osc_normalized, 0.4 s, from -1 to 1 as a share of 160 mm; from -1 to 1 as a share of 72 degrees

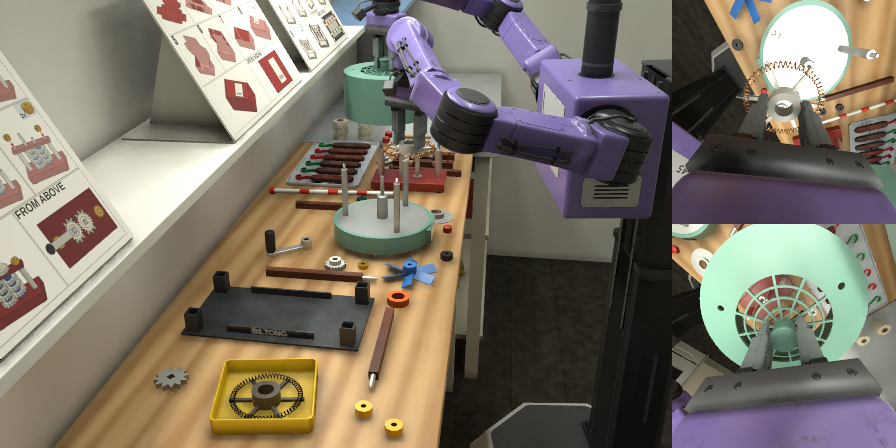R 471 -357 319, 0 0 -100, 79 -62 0, 35. L 423 -7 229, 0 0 -100, 78 -62 0, 43. Base. Camera 467 1473 704, 7 -91 -41, -100 -6 -3

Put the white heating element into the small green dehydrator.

[0.000, 0.000, 0.000, 0.000, 0.000, 0.000, 0.47, 0.221, 0.019, -0.056, 0.001, 0.000, 0.004, 0.30, 0.000, 0.000, 0.000]
